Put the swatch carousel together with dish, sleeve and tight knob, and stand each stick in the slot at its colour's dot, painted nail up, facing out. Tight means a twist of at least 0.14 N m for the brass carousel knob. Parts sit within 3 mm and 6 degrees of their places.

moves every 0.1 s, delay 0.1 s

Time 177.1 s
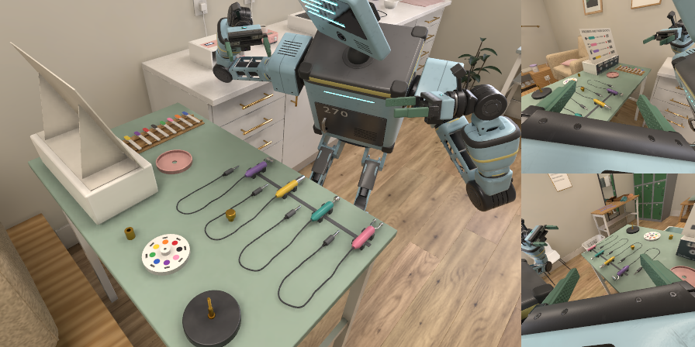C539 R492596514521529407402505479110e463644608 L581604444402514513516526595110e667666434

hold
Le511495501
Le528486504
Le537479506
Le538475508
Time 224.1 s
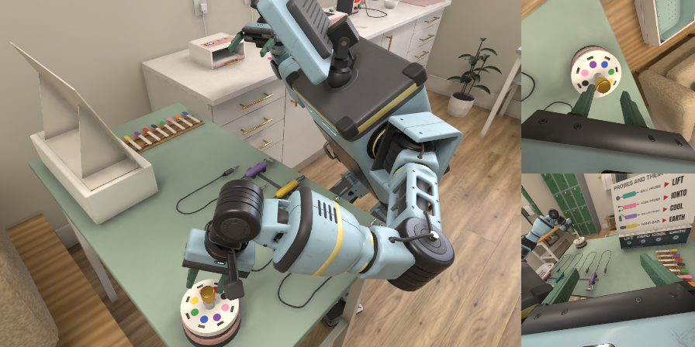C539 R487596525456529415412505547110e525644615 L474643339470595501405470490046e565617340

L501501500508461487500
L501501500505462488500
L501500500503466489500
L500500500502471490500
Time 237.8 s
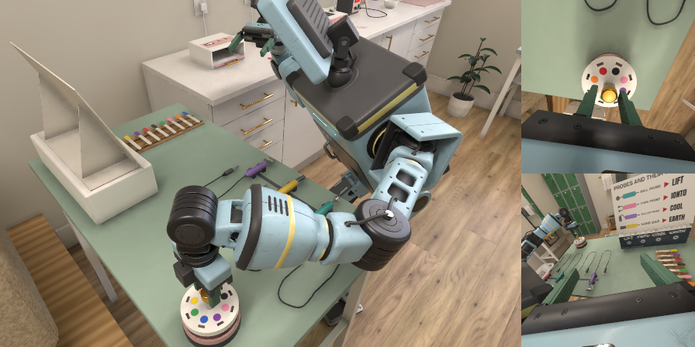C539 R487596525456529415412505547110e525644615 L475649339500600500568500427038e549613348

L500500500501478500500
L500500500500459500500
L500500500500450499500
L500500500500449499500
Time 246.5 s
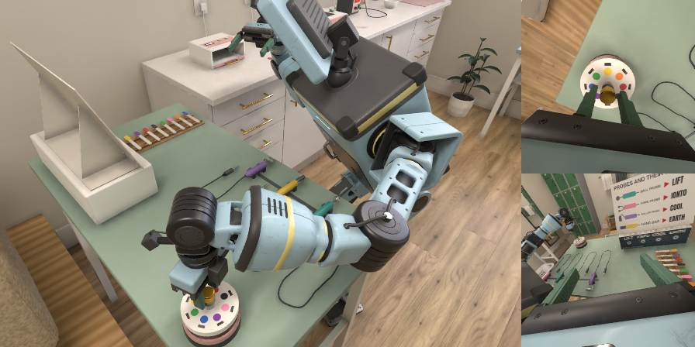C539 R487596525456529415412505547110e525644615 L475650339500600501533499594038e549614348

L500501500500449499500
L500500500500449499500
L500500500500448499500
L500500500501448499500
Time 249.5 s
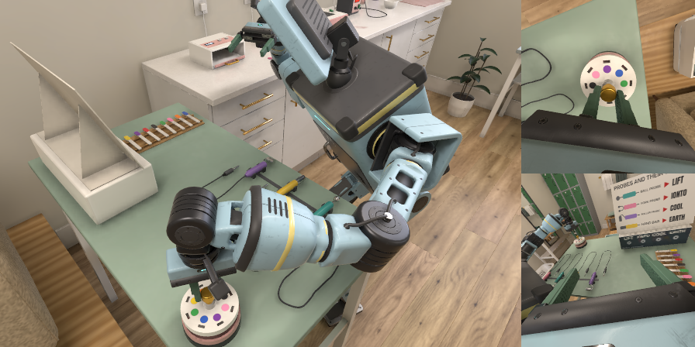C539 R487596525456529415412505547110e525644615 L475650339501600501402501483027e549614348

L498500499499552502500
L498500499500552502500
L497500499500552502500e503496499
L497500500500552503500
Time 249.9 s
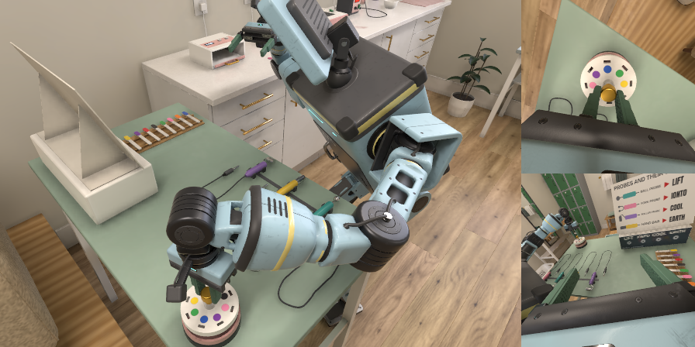C539 R487596525456529415412505547110e525644615 L476650339502600500417501556027e548614348

L497500500500552503500
L496500500501553502500
L496500500501553502500
L496500501501552503500
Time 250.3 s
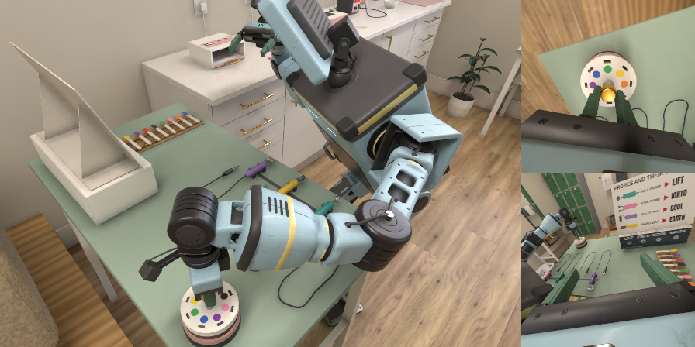C539 R487596525456529415412505547110e525644615 L476650339502600500480500598027e549613348

L496500501501552503500
L496500502501552502500
L496500502500552502500
L497500502500552502500
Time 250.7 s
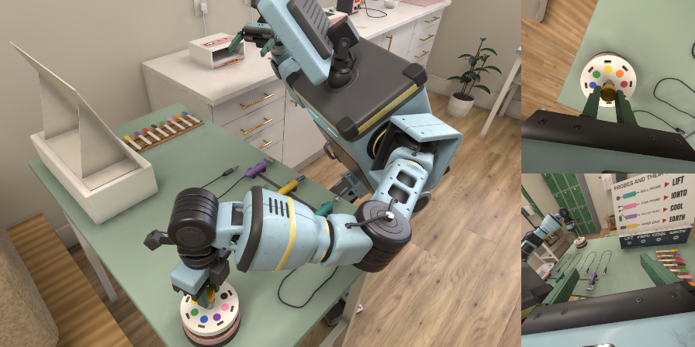C539 R487596525456529415412505547110e525644615 L476650338501600500554499584027e549614348

L497500503501553502500
L497500503501553502500
L497500503500553502500
L498500503500552502500e501498499
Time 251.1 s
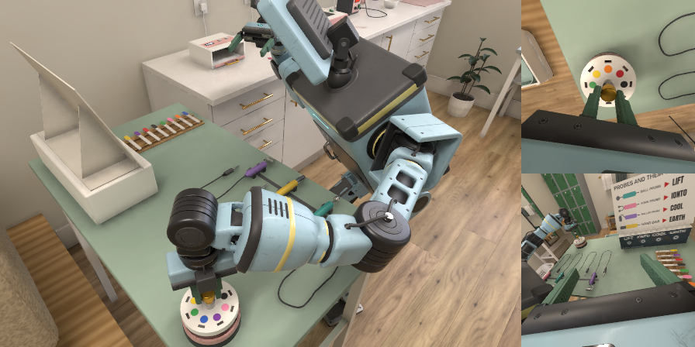C539 R487596525456529415412505547110e525644615 L476650338501600500597499523027e549614348

L498500503501553501500
L498500503501553501500
L499500503501549501500
L499500503501531501500
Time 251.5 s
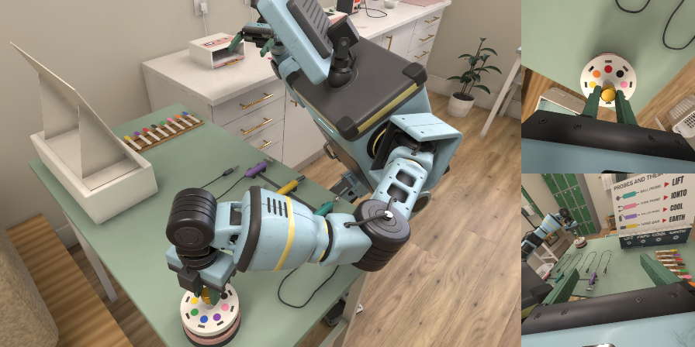C539 R487596525456529415412505547110e525644615 L475650338501600500586499448026e549613348

hold
L500500503501502501500
hold
hold
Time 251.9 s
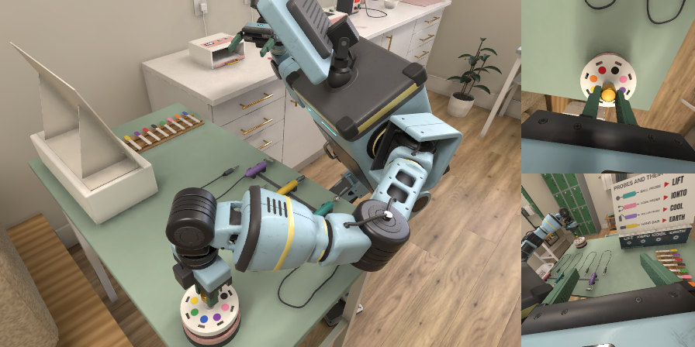C539 R487596525456529415412505547110e525644615 L475650338501600500568499427026e549614348

L500500503501500500514
L500500503501500500511
hold
hold
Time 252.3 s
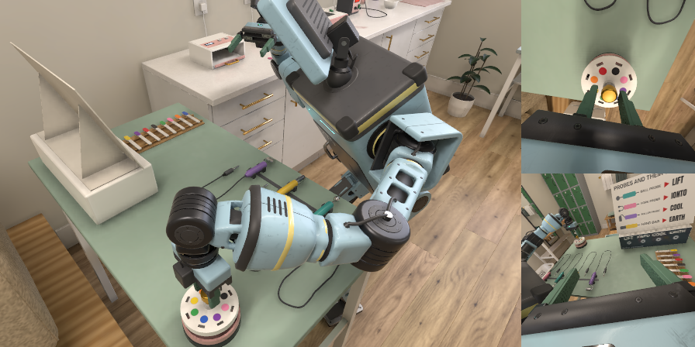C539 R487596525456529415412505547110e525644615 L475650339501600500568499426038e549614348

L500500499500496500500
L500500500500476500500
L500500500500455500500
L500500500501446500500
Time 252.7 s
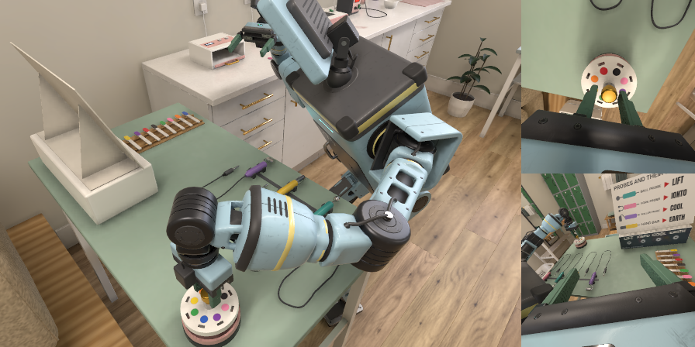C539 R487596525456529415412505547110e525644615 L475650339500600500578500437037e549614348

L500500500501444499500
L500500500500444499500e500497500
L500500500500444499500
L500499500500444500500
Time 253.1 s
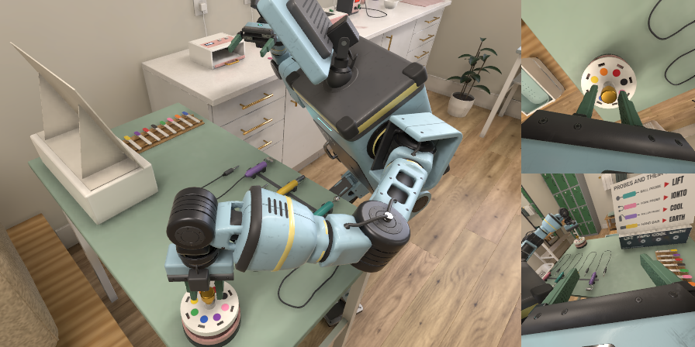C539 R487596525456529415412505547110e525644615 L475650339500600500599500514037e549614348

L500500500501444499500
L500500500501444499500
L500500500500443499500
L500500500500443499500
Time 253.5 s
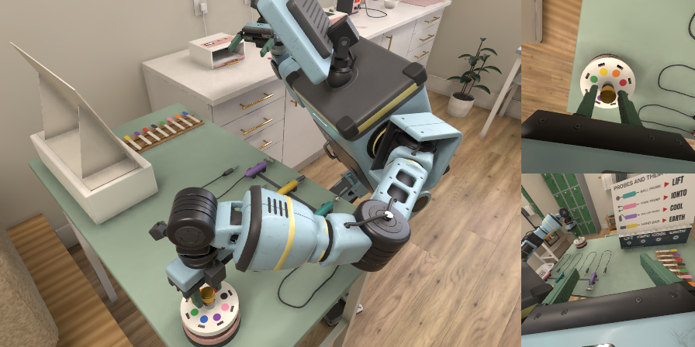C539 R487596525456529415412505547110e525644615 L475650339500600501556499583037e549614348

L500500500500444499500
L500501500500444499500
L500501500500444499500
L500500500500444500500e501498499
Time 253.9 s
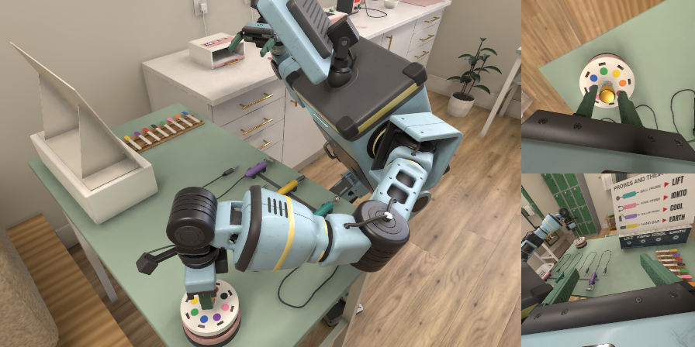C539 R487596525456529415412505547110e525644615 L475650339500600500476500597037e549614348

L500500500500444500500
L500500500500444499500
L500501500501443499500
L500499500501443499500
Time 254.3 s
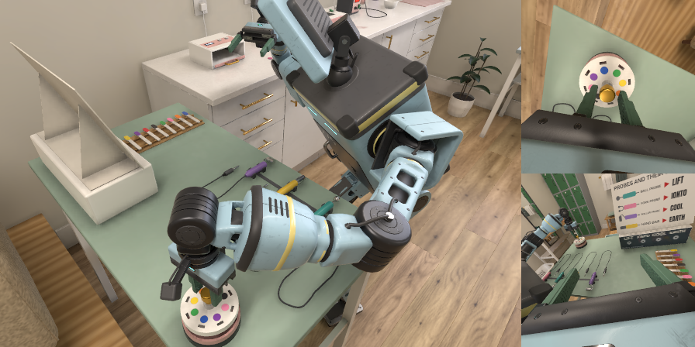C539 R487596525456529415412505547110e526644615 L475650339500600500412500548037e549614348

L500500500500444499500
L500500500500444499500
L500500500500444499500
L500500500500444499500e500498500
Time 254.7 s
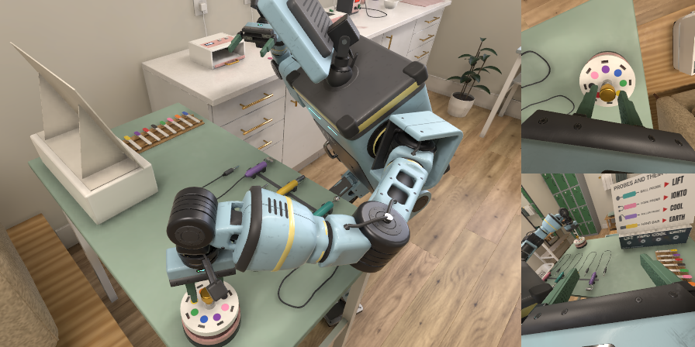C539 R487596525456529415412505547110e526644615 L475650339500600500406500466037e549615348

L500500500500448499500
L500500500500467500500
hold
hold
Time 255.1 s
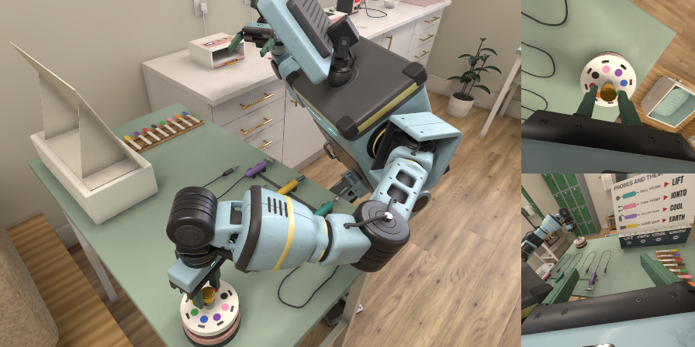C539 R487596525456529415412505547110e525644615 L475650339500600500450500414037e549614348

hold
L500500500501500500463
hold
L500500500500500500500
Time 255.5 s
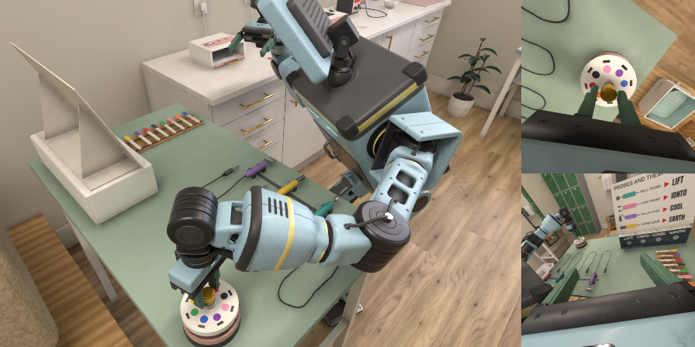C539 R487596525456529415412505547110e525644615 L475650339500600500451500413028e549614348

hold
hold
hold
L500500500500523500500
L500500500500546500500
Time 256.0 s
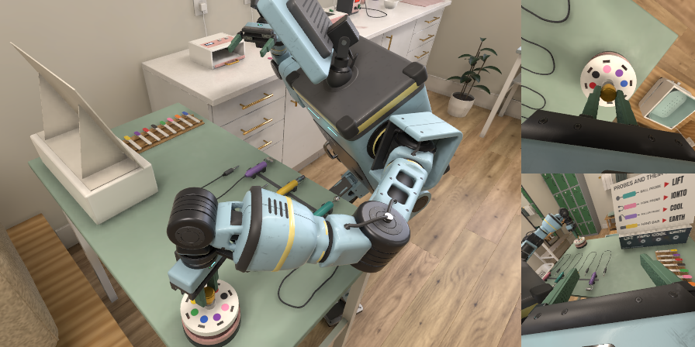C539 R487596525456529415412505547110e525644615 L475650339500600500448500415027e549614348

L500500500499556501500
L500500500499556501500
L499500499500556501500
L499500499500556502500
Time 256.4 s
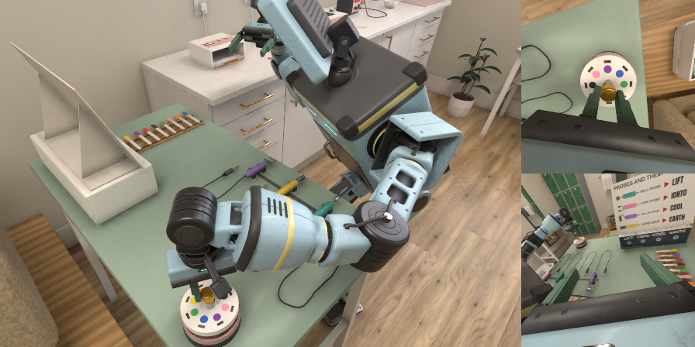C539 R487596525456529415412505547110e525644615 L475650339501600500402501480027e549614348

L499500499500557502500
L498500499499556502500
L498500499499556502500e502497499
L497500499500556503500
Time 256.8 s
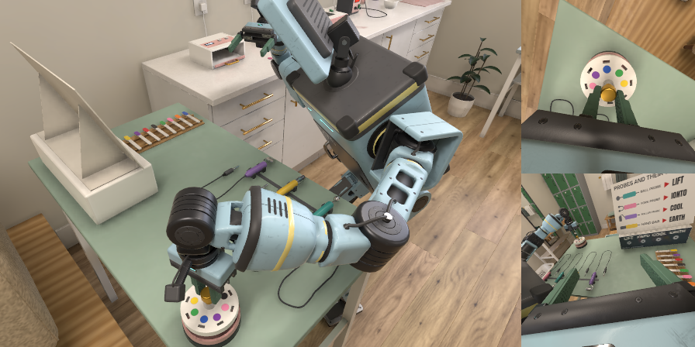C539 R487596525456529415412505547110e525644615 L476650339502600500419501559027e549615348

L497500499500557503500
L497500500500556502500
L496500500501556502500
L496500501501557502500
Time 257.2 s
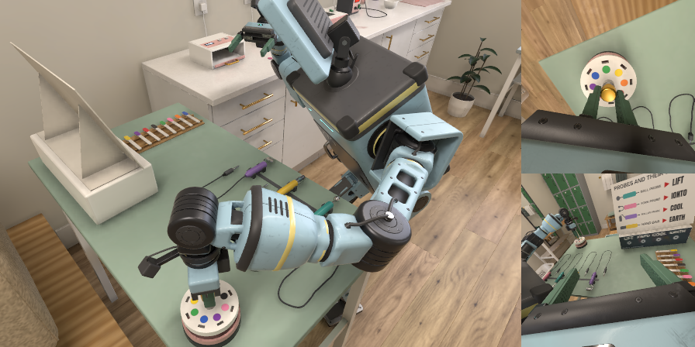C539 R487596525456529415412505547110e525644615 L476650339502600500490501599026e549614348

L496500501501556502500
L496500502501557502500
L496500502501557502500
L497500502501556502500
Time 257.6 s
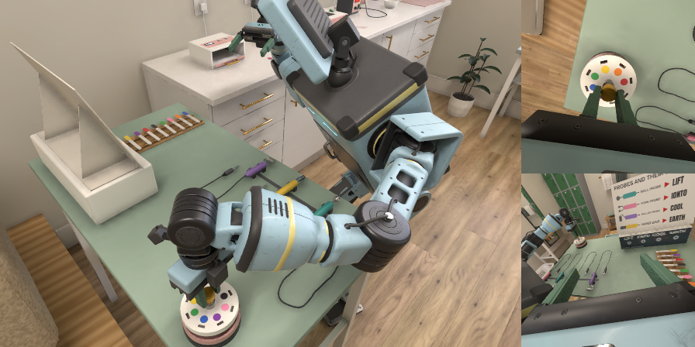C539 R487596525456529415412505547110e525644615 L476650338501600499567499574026e549614348

L497500503501556502500
L497500503501557502500e501496499
L497500503501557502500
L498500503501557502500
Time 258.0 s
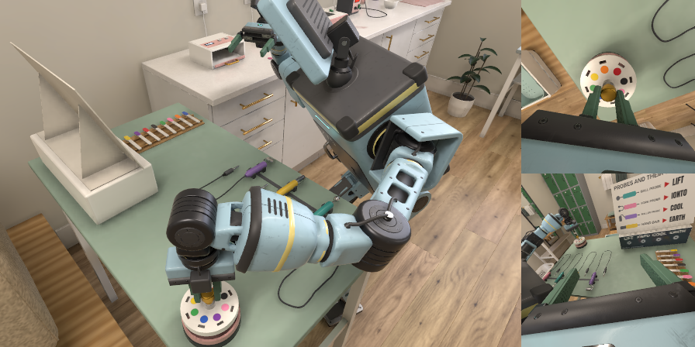C539 R487596525456529415412505547110e525644615 L475650338501600500600499500026e549613348

L498500503500557501500
L499500503500554501500
L499500502500534501500
L498500501500514501500
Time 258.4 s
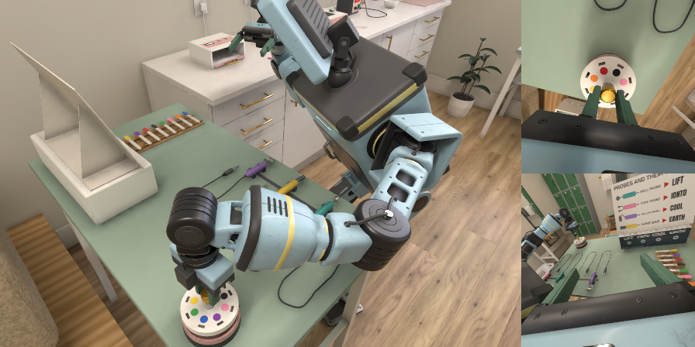C539 R487596525456529415412505547110e525644615 L476650339501600500572499431027e549613348

hold
hold
L498501501501500501515
L498501501501500501511
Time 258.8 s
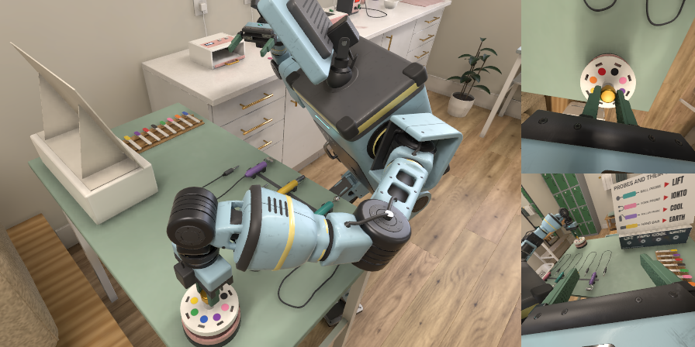C539 R487596525456529415412505547110e525644615 L476650339501600500569499427026e549613348

hold
hold
hold
hold
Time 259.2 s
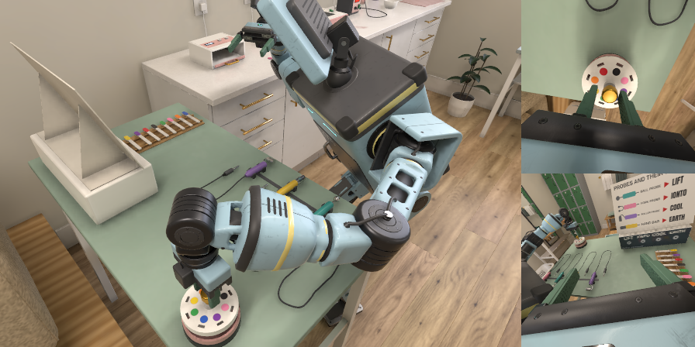C539 R487596525456529415412505547110e525644615 L475650339500600501568500427037e549614348

L500500500500497500500
L500500500500478500500
L500500500500457499500
L500500500500447499500
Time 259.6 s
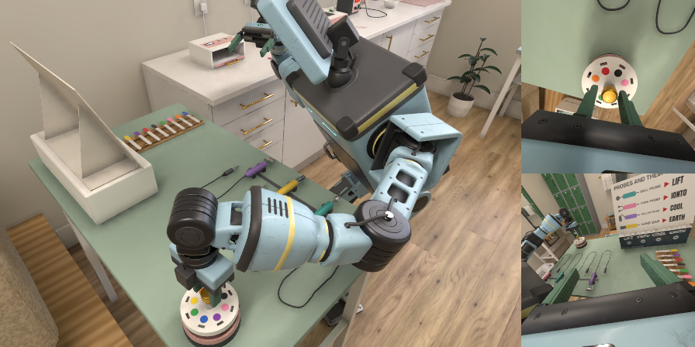C539 R487596525456529415412505547110e525644615 L475650339500600501583500444037e549614348

L500500500500445499500
L500500500500445499500
L500499500500445500500
L500500500500445500500
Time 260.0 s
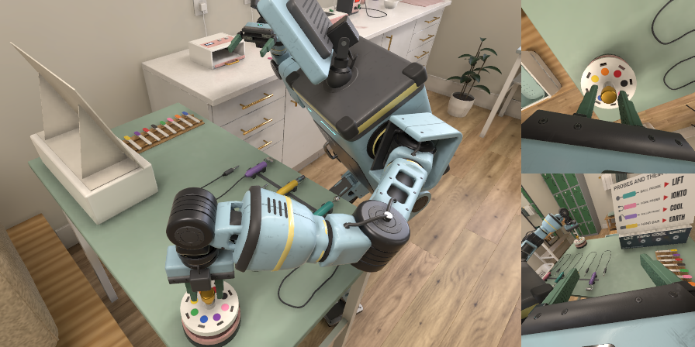C539 R487596525456529415412505547110e525644615 L475650339500600500598499522037e549614348

L500500500501446499500
L500500500501446499500e500497500
L500500500500445499500
L500500500500445499500
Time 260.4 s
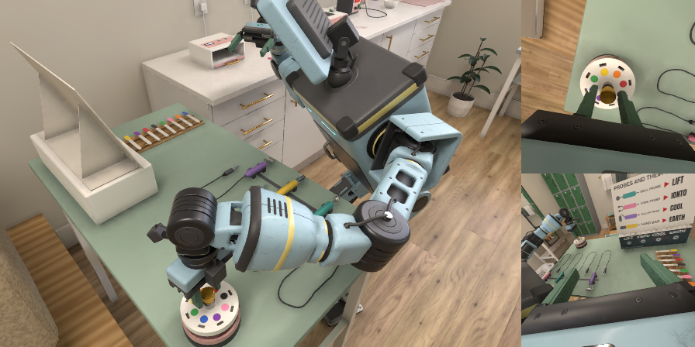C539 R487596525456529415412505547110e525644615 L475650339500600501552499586037e549614348

L500500500500449500500
L500500500500468500500
L500501500500488500500
L500501501
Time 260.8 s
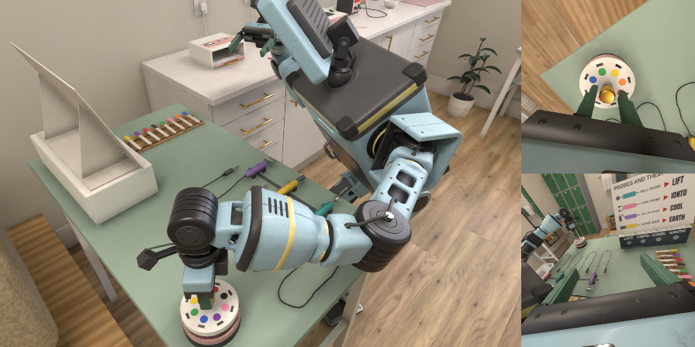C539 R487596525456529415412505547110e525644615 L475650339500600500495500600037e549614348

hold
hold
L500500500500500500463
hold
hold
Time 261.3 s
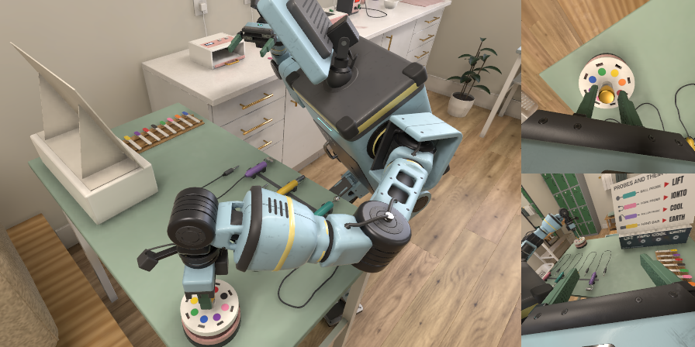C539 R487596525456529415412505547110e525644615 L475650339500600500494500600034e549614348

hold
hold
hold
L500500502500523500500
L500500502500546500500
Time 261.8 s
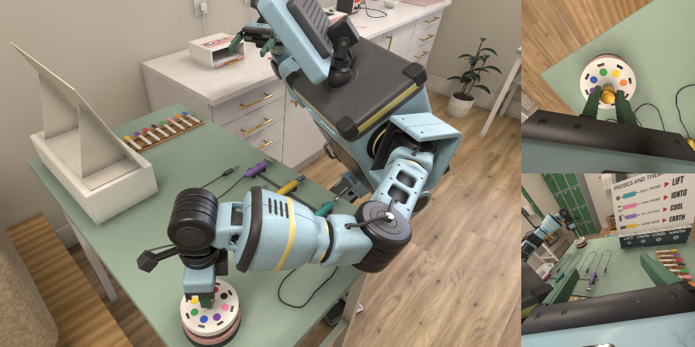C539 R487596525456529415412505547110e525644615 L475650339500600500494500600027e549614348

L499500502500556501500
L499500502501557501500
L500500502500556500500
L500500501500556500500
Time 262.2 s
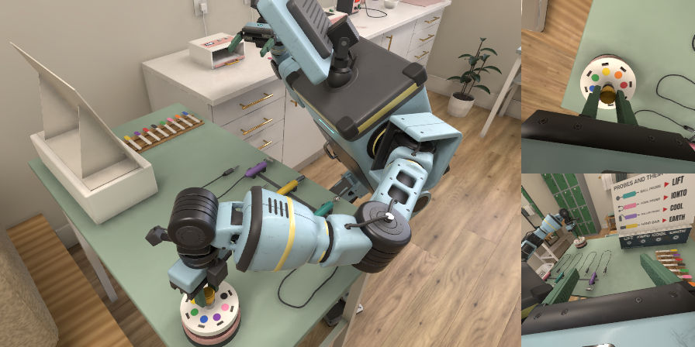C539 R487596525456529415412505547110e525644615 L475650339500600500562500578027e549614348

L500500500500556501500
L500500499500556501500
L500500498499556501500e501495499
L499500498499556501500
